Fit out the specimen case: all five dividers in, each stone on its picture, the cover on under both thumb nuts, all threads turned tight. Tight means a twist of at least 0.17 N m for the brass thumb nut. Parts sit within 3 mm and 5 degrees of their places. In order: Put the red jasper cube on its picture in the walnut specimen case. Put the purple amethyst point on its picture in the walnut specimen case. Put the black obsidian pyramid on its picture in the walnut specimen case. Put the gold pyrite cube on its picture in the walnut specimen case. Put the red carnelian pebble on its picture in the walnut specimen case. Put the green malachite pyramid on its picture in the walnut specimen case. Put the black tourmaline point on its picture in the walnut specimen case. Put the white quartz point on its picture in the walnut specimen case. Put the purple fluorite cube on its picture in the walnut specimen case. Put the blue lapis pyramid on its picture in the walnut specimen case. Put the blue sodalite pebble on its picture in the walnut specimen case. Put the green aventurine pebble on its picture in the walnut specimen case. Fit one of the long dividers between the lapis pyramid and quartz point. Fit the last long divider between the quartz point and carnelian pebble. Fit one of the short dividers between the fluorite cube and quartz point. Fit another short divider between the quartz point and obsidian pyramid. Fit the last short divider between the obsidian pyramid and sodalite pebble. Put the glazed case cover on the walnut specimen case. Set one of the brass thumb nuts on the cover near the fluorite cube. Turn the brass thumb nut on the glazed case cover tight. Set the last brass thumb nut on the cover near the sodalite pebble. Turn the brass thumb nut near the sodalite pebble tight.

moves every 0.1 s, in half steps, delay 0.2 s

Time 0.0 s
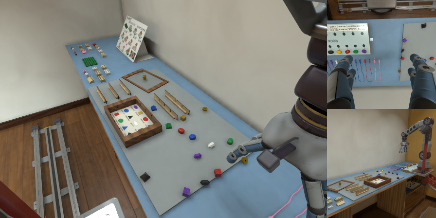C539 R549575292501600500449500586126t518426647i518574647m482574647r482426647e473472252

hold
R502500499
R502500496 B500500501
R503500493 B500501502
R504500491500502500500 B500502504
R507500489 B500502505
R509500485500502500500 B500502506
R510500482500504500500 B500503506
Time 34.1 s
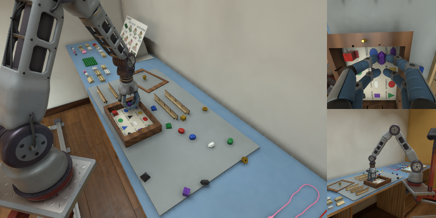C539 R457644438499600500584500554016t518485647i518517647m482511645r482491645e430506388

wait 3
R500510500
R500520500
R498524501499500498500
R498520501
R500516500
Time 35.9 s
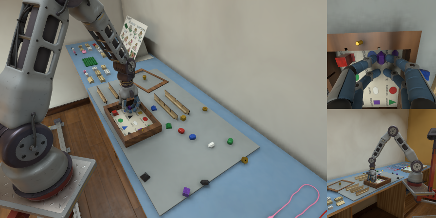C539 R457650438500600500584500554019t518483647i518518647m482512645r482490645e432509392

Rt500496500i500504500m500504500r500496500
Rt500497500i500502500m500506501r500494501
Rr500493501
Rm500504501
Ri500499499r500496501
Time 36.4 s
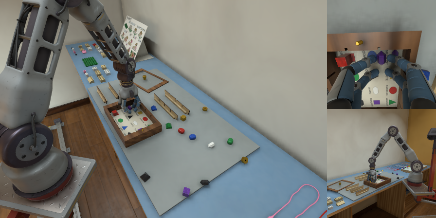C539 R457650438500600500584500554025t518480647i518521647m482517646r482484645e432509392

hold
Rm500501501
Rm500501500
Rm500501500
R500496500
R500488500
R500478500
R500468500
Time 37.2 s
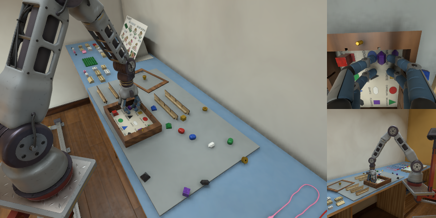C539 R457649438500600500584500554024t518480647i518520646m482520647r482481646e431509391

R500466500
R500472500
R500484500
hold
hold
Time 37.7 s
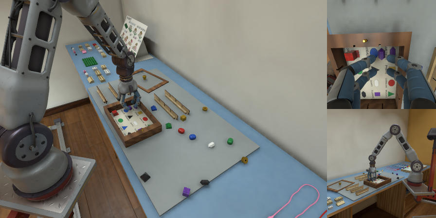C539 R457642438500600500584500554024t518480647i518520646m482520647r482481646e429505386

hold
R494502499503524508500t500505499i500497500m500497500r500503500
R489502497504550514500t500506499i500496500m500495500r500504500
R489504497504564518500t500506500i500496500m500495500r500504500
R489504497506568520500t500504500i500496500m500495500r500504500
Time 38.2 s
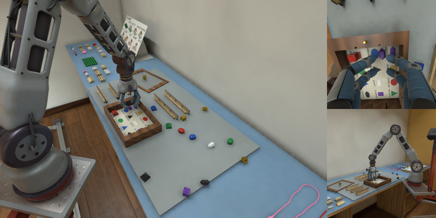C539 R456642437495600502592504538018t518483646i518518646m482518647r482482646e430505386

R492504498504570521500t500504500i500496500m500495500r500504500
R492502498502570522500t500505500i500496500m500495500r500504500
R491504496500570523500t500505500i500496500m500495500r500504500
R491504496500570523500t500505500i500496500m500495500r500504500
R492504498499568524500t500505500i500495500m500495500r500504500
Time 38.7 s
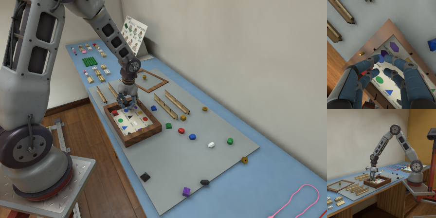C539 R452643437480597513594523475005t518491647i518512646m482511647r482488646e434505384

R492504495497566525500t500504500i500495500m500495500r500505500
R491504496495566527500i500495500r500505500
R491506496494566525500t500501500i500497500m500499500r500502500
R487512499491558520500t500505498i500494497m500493497r500505497
R485516498491544515500i500494497r500505497
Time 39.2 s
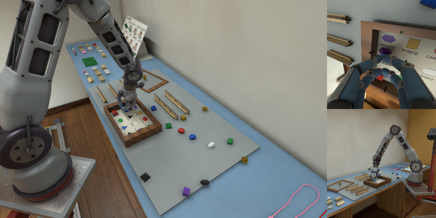C539 R450644436470592526553539425000t518494647i518508647m482506647r482492647e438506382

R487520499494524509500
R493522500497508502500
R500516504
R509506506
R513500509t500504498i500495498
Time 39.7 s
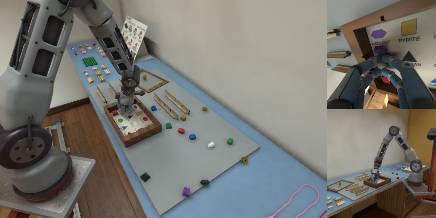C539 R448649437469591528533538414000t518495647i518508647m482505647r482493646e440508385

R513500509
R511500507
R511500507
R513500509
R511500507i500494498
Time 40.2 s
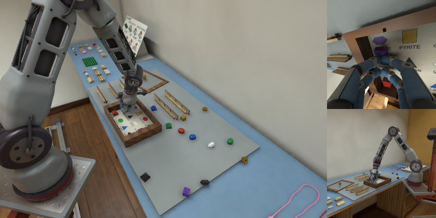C539 R451649439469591528533538414000t518495647i518508647m482505647r482493646e441510385

R507500503
hold
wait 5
R501500502
R502500503
R504500502
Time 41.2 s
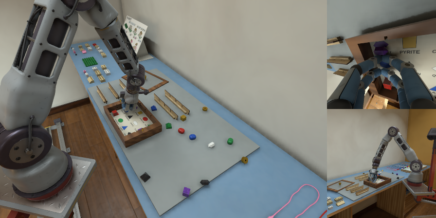C539 R452649440469591528533538414000t518495647i518508647m482505647r482493646e442510386

hold
R501500502
hold
R496494498
R491484494
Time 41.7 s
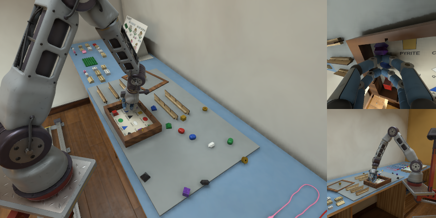C539 R453649440469591528533538414000t518495647i518508647m482505647r482493646e442510386

R489472493
R490464495
R492468495
R495478496
R499488498
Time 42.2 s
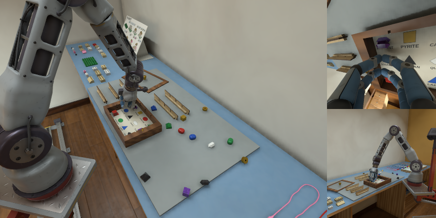C539 R450642439470591528533538414000t518495647i518508647m482505647r482493646e438506381

hold
hold
hold
R504494488502498499500t500500499i500498498m500498498r500502499
R510486470501496494500t500487501i500510500m500511500r500489501
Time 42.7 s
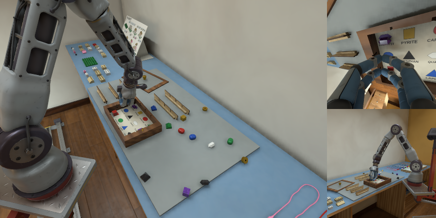C539 R450641439469591528533538414000t518495647i518508647m482505647r482493646e437505380

R518478449500486488500t500474501i500524501m500526501r500476501
R524474429500474481500t500474500i500527500m500529500r500473500
R532476412498462475500t500481499i500520500m500522500
R533480402495450473500m500511499
R533488399491440470500
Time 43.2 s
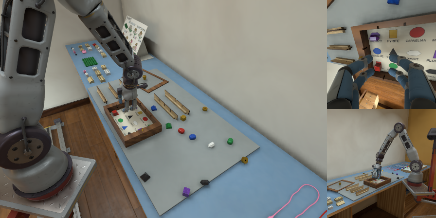C539 R456635423477594524553533422048t518468647i518532647m482531647r482468647e433498369

R535496398491436470500r500499500
R535500398489434471500
R535500398487432475500
R537500397487430480500
R537500397489432486500
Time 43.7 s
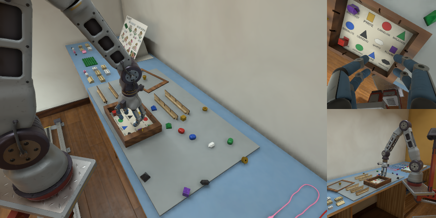C539 R466634395493600507593509465055t518464647i518535647m482536646r482464646e429493357

R537500397492432491500
R537502397497432495500
R538502396499432498500
R538504396499432498500
R537512397499436498500
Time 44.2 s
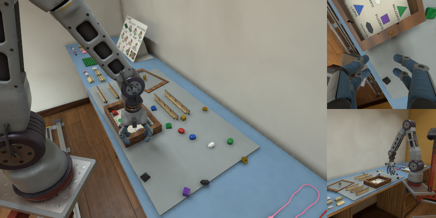C539 R478634364499600501594500533055t518464647i518535647m482536646r482464646e429492347

R536522399499444498500
R534536411497456499500
R527546426498468501500
R519542451498480501500
R511532472
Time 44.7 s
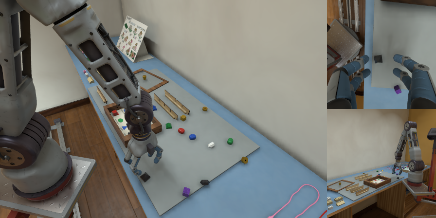C539 R485641343499600501574500567055t518464647i518535647m482536646r482464646e441495338

R504518488499498498500
hold
hold
hold
hold
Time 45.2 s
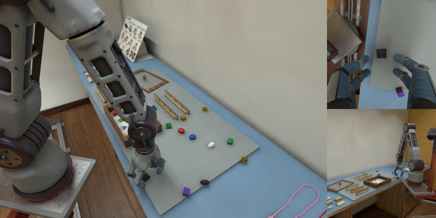C539 R487645339500600500571500570055t518464647i518535647m482536646r482464646e446498337

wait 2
R500514500499500498500t500503500i500496500m500497500r500503500
R500528500498498497500t500507500i500493500m500493500r500507500
R501536502496498498500t500510500i500490500m500490500r500510500
R501534502t500511500i500488500m500489500r500511500
R500526500t500511500i500488500m500488500r500512500
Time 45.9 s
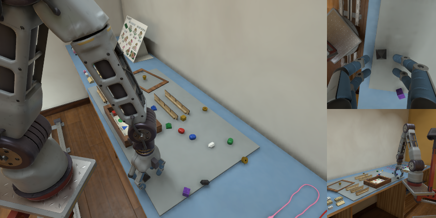C539 R487649339501600499571500571046t518469647i518531647m482532646r482468646e451500337

R499516498t500511500i500489500m500488500r500512500
Rt500503499i500494499m500495499r500504499
Rt500503499i500493499m500497499r500503499
Rt500505498i500491498m500496498r500504498
Rm500497499r500504499
